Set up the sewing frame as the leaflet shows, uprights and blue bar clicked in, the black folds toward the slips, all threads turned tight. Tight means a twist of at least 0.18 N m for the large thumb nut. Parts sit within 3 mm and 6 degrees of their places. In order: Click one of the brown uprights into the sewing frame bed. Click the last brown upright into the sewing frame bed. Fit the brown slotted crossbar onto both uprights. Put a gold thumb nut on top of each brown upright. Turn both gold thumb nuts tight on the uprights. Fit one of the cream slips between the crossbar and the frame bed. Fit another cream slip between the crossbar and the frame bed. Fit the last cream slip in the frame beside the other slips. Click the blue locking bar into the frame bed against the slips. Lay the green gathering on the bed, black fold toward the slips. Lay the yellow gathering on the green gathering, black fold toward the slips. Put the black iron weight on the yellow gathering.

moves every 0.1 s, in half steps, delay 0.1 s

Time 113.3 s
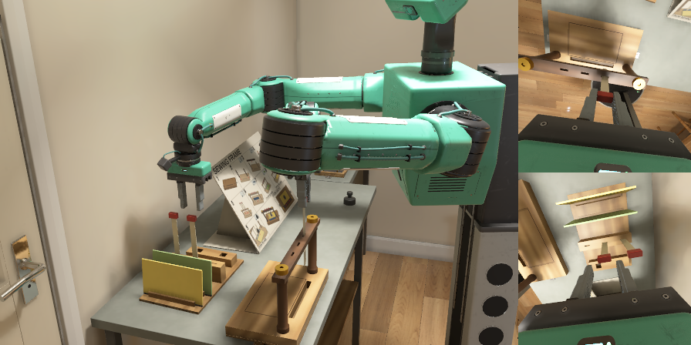C520 R447644575500600500408500538039e503582651 L521630546502600499533501594025e510561455

L503564499
L504550502
L504538502501500503500
L504526500502500505500
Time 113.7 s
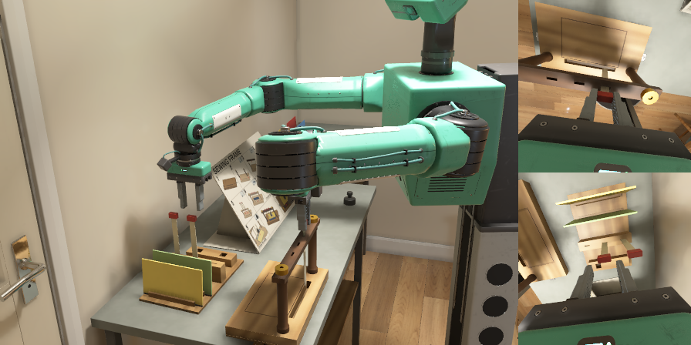C520 R447644575500600500408500538039e503582651 L521645545503600499533500594025e508570456

L504516500
L502508501
L502502501
hold
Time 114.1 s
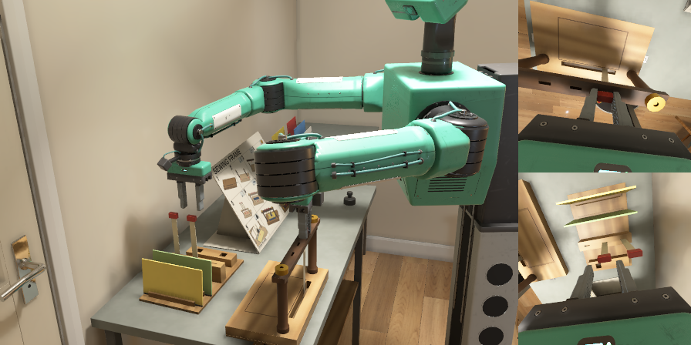C520 R447644575500600500408500538039e503582651 L521649545500600500533500594025e508573456

hold
L502498501500500500512
hold
hold
hold
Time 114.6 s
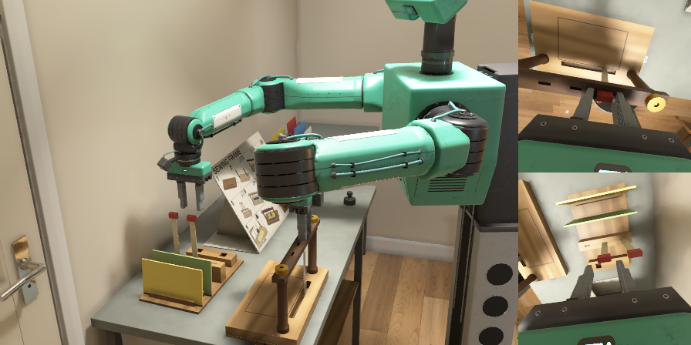C520 R447644575500600500408500538039e503582651 L521649545501600500533500594037e508573456

hold
hold
R501512498503500499500
R498528495505500498497
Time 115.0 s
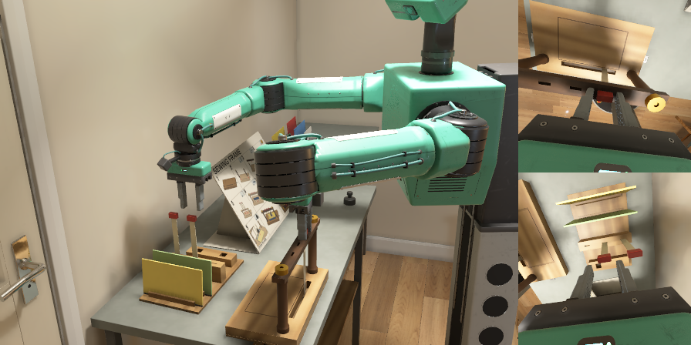C520 R447644575500600500408500538039e503582651 L521649545501600500533500594037e508573456

R500536496
R501534498
R502522501
R504508502
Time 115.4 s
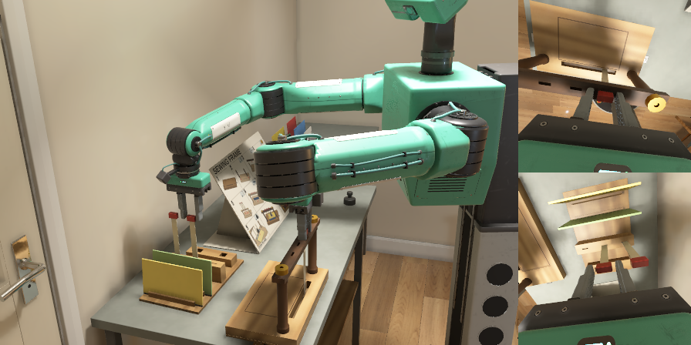C520 R447652574501600502408500538036e503585648 L521649545501600500533500594037e508573456

hold
hold
R502498501500500500464
hold
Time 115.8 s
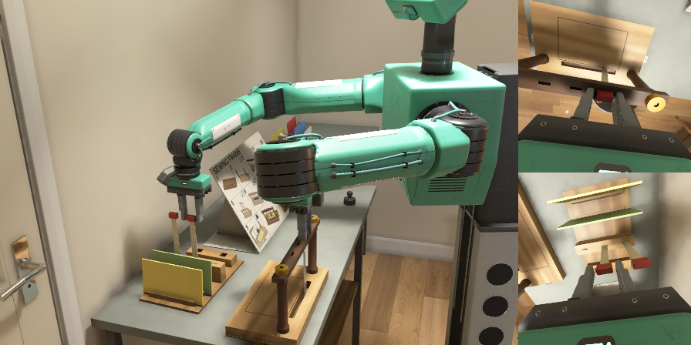C520 R447652574501600502408500538033e503586648 L521649545501600500533500594037e508573456

hold
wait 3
L502484501
R502496501 L502470501499498502496
R503488499 L496460498499488502500
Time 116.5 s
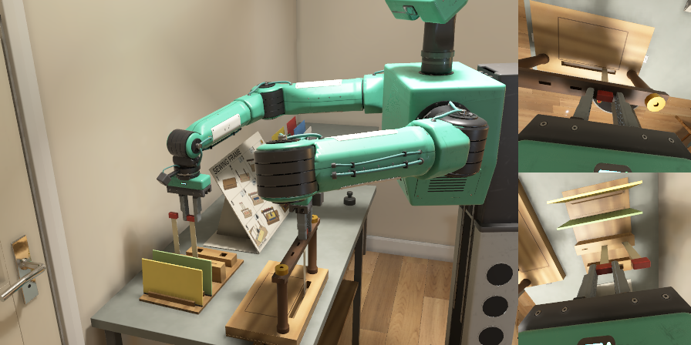C520 R447652574501600502408500538025e503586647 L521647545500600499533500594037e508571456

R503476499 L488456494500474500496
R503456499 L469462486500460500500e516476472
R503440499 L453476478500450500495e519484472
R502430501 L440486472500444500500e521496468
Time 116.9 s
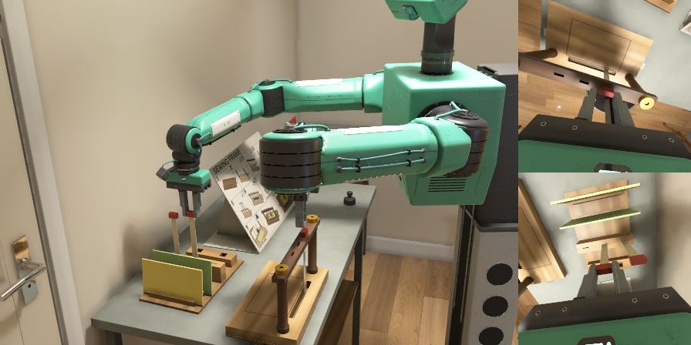C520 R447647574501600502408500538025e502583648 L517640544500600499516501599029e510567453

R503432499 L433496468500444500500e519504472
R511434497500510500500 L428502465500444500500e517506475
R522436491500522500500 L426508464500446500500
R546430481500534500500 L424514463499448502500
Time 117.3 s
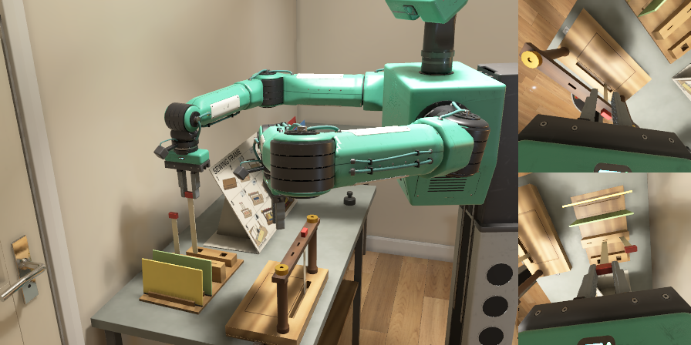C520 R448631573501600502410500543025e503574648 L500639536501600500469500595024e515567445

R571424471500542500500 L421518462499448502500
R585424465498546499500 L418520458499448502500
R593428463499546497500e505454496 L416524457499448502500e502512496
R597434460499546497500e504456488 L411528454499450502500e496512503
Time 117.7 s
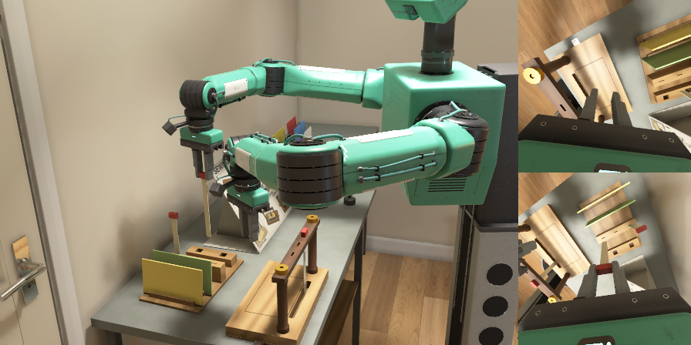C520 R460617567501600501425500566025e503568650 L485643528501600500438500579024e517570442

R598438458501546498500 L409528453499454502500e495514504
R599442456500548500500 L409528453499458502500
R600446455500548500500 L415526456499462502500
R602450456498550499500 L426522464499472502500
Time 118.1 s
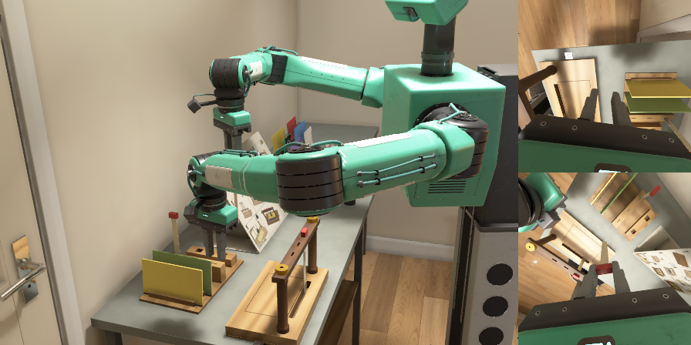C520 R480604558501600501452499588025e505558647 L465649518501600500414501552024e516573443

R599460456498550499500 L444516473499482502500
R596470457500552500500 L462510483499488502500
R592480457500554500500 L479506489499494502500
R581494461500554500500 L491500495499498502500
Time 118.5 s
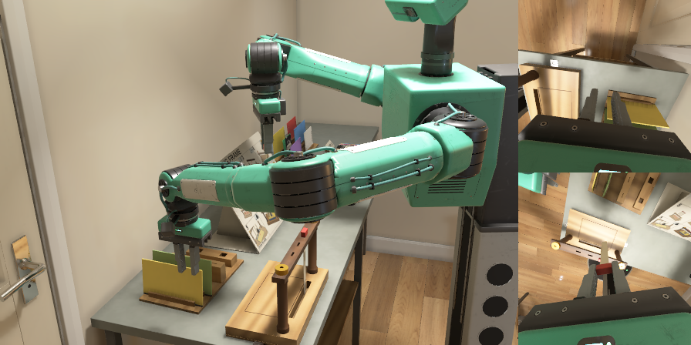C520 R504594546500600500493500600025e507547638 L451654511501600500407501536024e514577446

R567508467498550499500
R544522480498542499500
R524528492500532500500
R513528497500518500500
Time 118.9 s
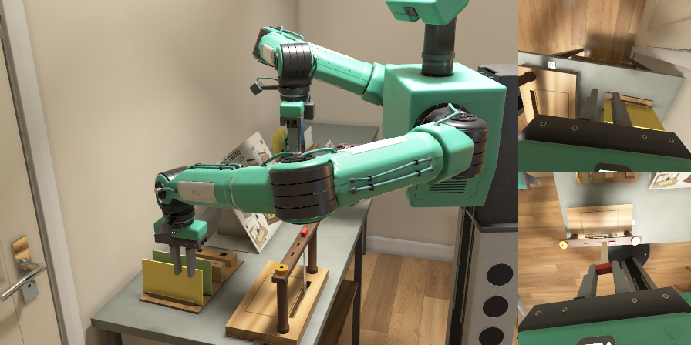C520 R515596539500600500525500597025e507544633 L450654510500600500407500536024e514577446

R504524500
hold
R503502504500500500500
hold
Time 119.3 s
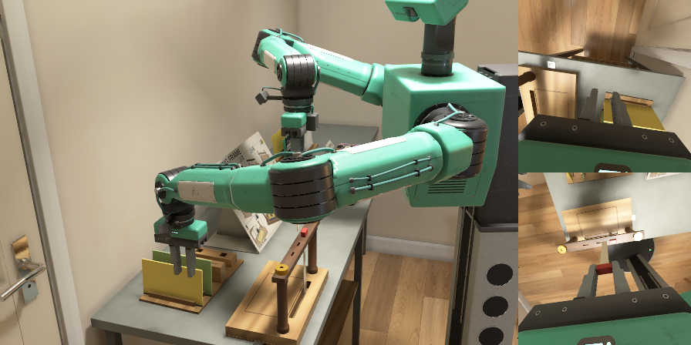C520 R516601539500600500532500595025e507545632 L450654511500600500407500536024e514577446

hold
R501508489
R501516476500502500500
R502518474
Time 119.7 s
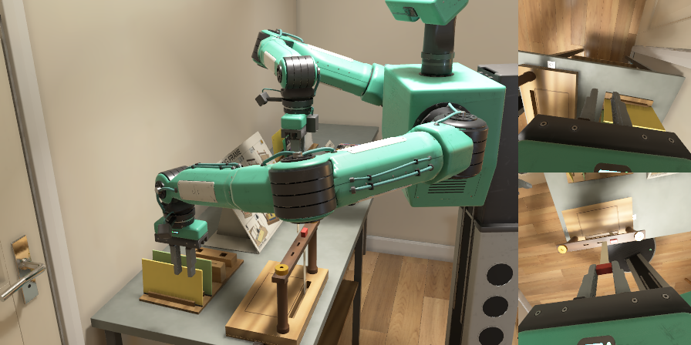C520 R516603537500600500533500595025e507545631 L450654511500600500407500536024e514577446

R502514479
R503512490
R503512499
R503512504
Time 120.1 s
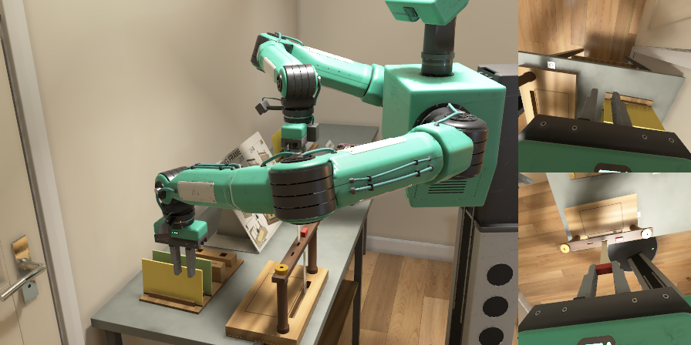C520 R516606533500600500533500594025e506547626 L450654511500600500407500536024e514577446

R503512504
hold
hold
hold
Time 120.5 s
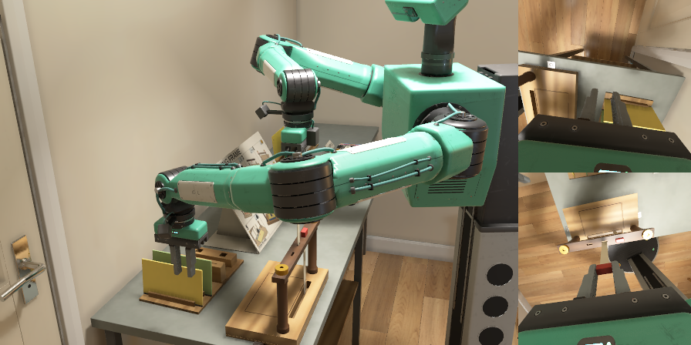C520 R516608533500600500533500594025e506548626 L450654511500600500407500536024e514577446

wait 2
R501524503
R501550503498500499500
R501568503
R501576503499500497500
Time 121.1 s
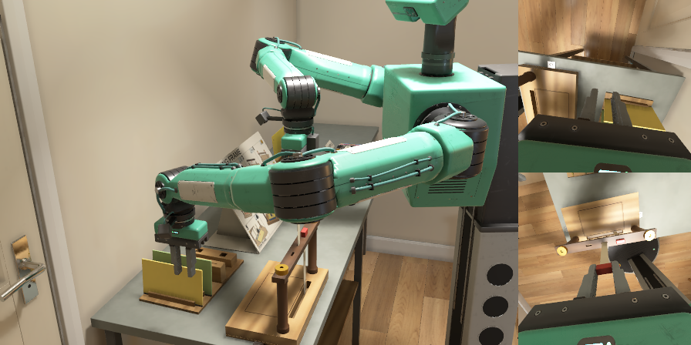C520 R516616533501600500533500594025e504553626 L450654511500600500407500536024e514577446

R502580501
R502580501
R502576501498500499500
R503574504
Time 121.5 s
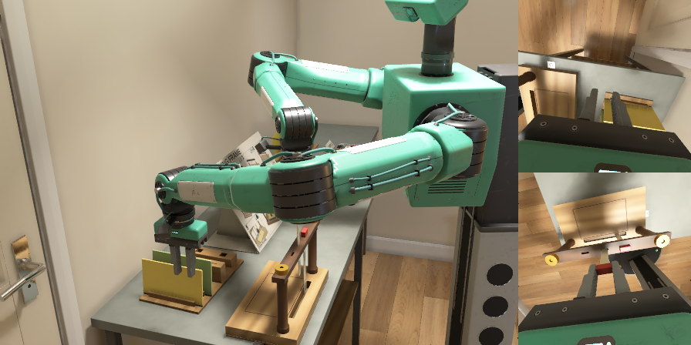C520 R516631533502600500533500594025e502561625 L450654511500600500407500536024e514577446

R503564504
R504550502
R504538502501500503500
R504526502
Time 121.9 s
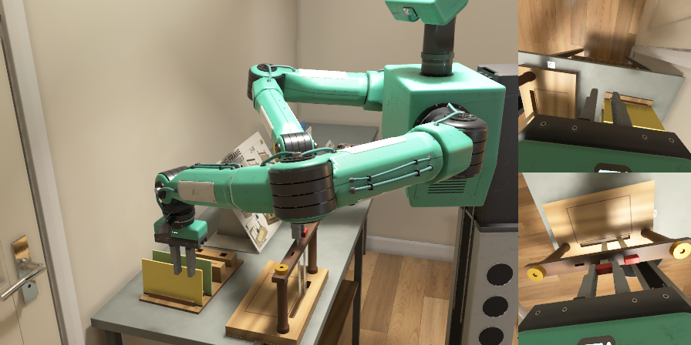C520 R516646533502600499533500594025e501569624 L450654511500600500407500536024e514577446

R502514501501500503500
R502508501501500503500
hold
hold
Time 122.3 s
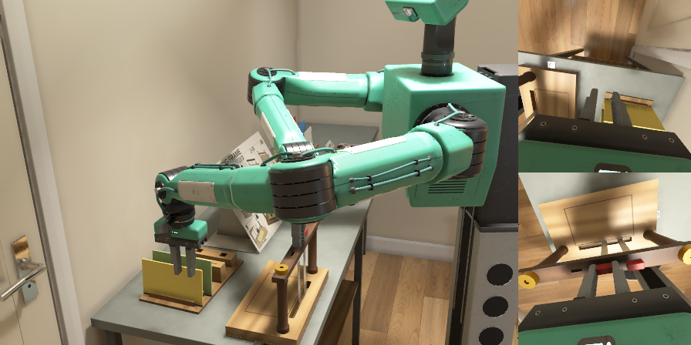C520 R516650533500600500533500594025e501571622 L450654511500600500407500536024e514577446

hold
R503498504500502500512
hold
hold
R502498501
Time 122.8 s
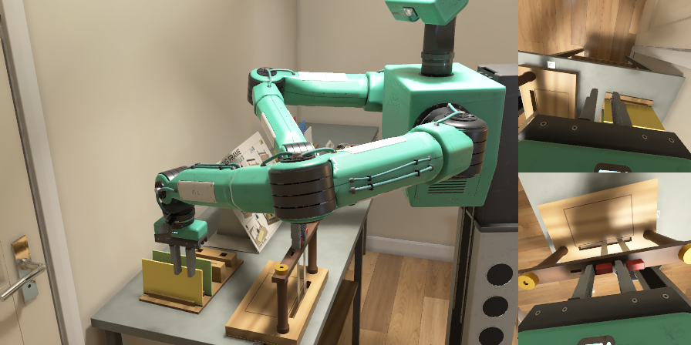C520 R516651533500600500534500594037e501571622 L450654511500600500407500536024e514577446

hold
hold
hold
R501482503
R500464504499496502500
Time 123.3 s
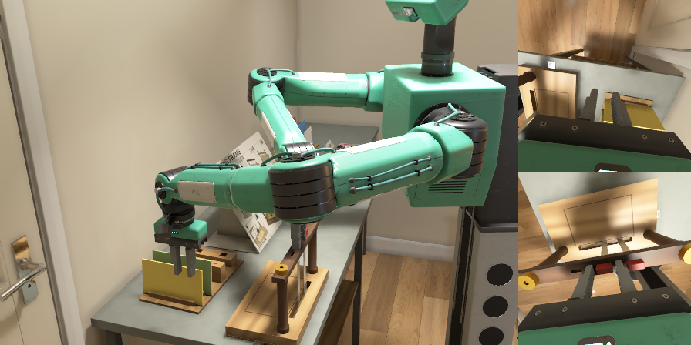C520 R516650533500600500534500594037e501571622 L450654511500600500407500536024e514577446

R490452511499486502500
R475446518500472500500
R447444533500460500500
R422448547500454500500
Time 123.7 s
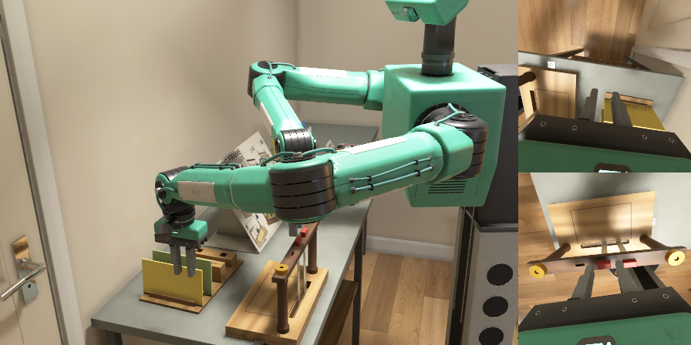C520 R512640536500600500519500598037e502565629 L450654511500600500407500536024e514577446

R405456557500452500500
R400464559500452500500e504494558
R397472560499452502500e505496552
R397480560499450502500
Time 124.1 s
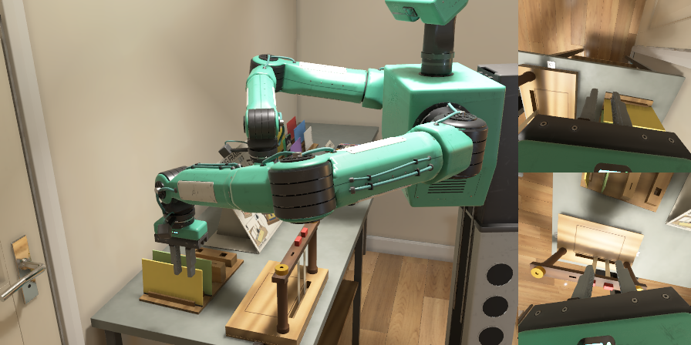C520 R491631548500600500483500599037e503563642 L450654511500600500407500536024e514576446

R396488561499450502500
R395492561499452502500
R392500561499452502500
R395508561501452503500
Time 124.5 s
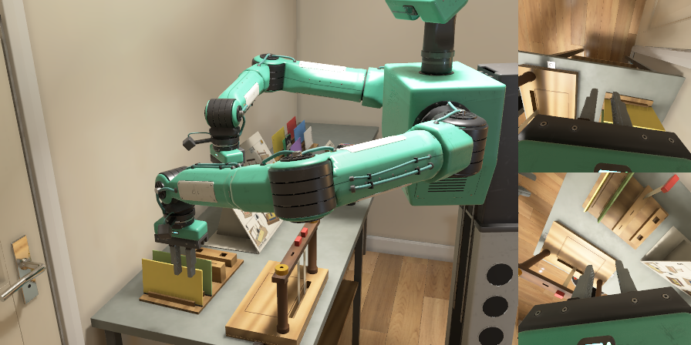C520 R470629560500600500453501588037e503565648 L450654511500600500407500536024e514576446

R396516559501450503500
R399524556499450502500
R409532550499452502500
R420540542501454503500
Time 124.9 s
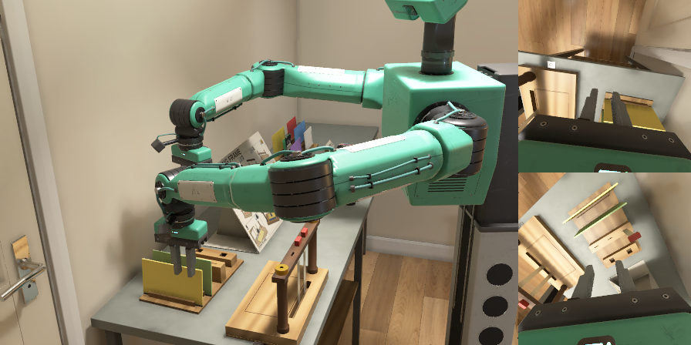C520 R447633573501600500424501566037e503570649 L450654511500600500407500536024e514576446

R444540530501460503500
R468540519501468503500
R487532507499480502500
R499524502
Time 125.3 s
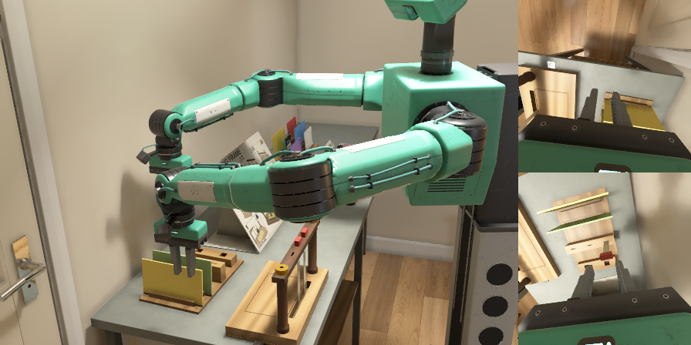C520 R434643580501600500408501539037e502578645 L450654511500600500407500536024e514576446

R502512501
hold
hold
hold
